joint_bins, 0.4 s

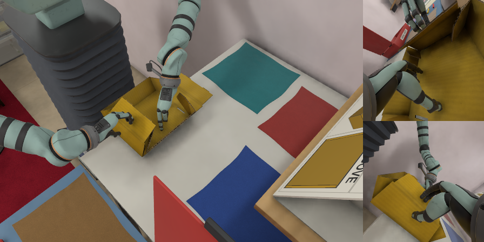R joints 44 50 -64 79 -50 55 65, 439 -116 67, 0 51 -86, 2 86 51, 36, tips 13 15 105, 18 64 105, 3 64 105. L joints 51 32 -70 85 63 -46 22, 470 23 12, 0 -1 -100, -57 82 -1, 57, tips 14 9 102, 13 -85 105, 5 -37 63. Torso joints 313. Base. Camera 915 -334 780, -42 41 -81, 71 71 -1

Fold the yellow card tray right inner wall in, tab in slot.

128 128 128 128 128 128 128 109 128 128 128 128 128 128 128 128 128 128 128 128 128 128 128 128 134 128 128 128 128 128 128 128 128 128 128 128 128 128
